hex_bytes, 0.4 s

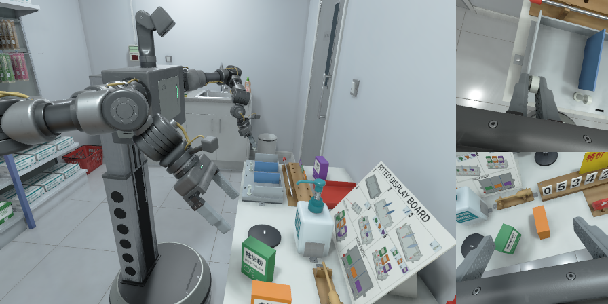R 5 316 453, 69 72 -12, -17 0 -99, 110. L 154 500 1338, 47 88 -6, -12 0 -99, 11. Base. Camera 607, 0 38 93, 100 -1 0

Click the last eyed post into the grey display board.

8008008008008008000006967FD9F1800800800FF5800800800
